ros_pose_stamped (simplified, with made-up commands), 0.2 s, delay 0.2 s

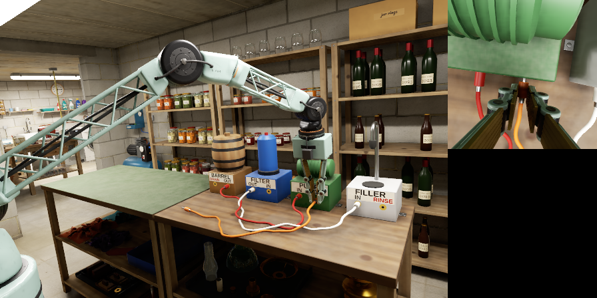R 917 -541 869, 12 1 -99, 0 -100 -1, 16. Base. Camera -119 -923 1263, 78 60 -17, 60 -80 -8
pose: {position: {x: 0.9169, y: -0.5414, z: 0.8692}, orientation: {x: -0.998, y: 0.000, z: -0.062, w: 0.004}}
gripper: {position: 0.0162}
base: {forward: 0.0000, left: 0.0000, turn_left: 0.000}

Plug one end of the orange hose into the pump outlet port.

pose: {position: {x: 0.9415, y: -0.5422, z: 0.8695}, orientation: {x: -0.997, y: 0.003, z: -0.077, w: -0.001}}
gripper: {position: 0.0003}
base: {forward: 0.0000, left: -0.0001, turn_left: 0.001}
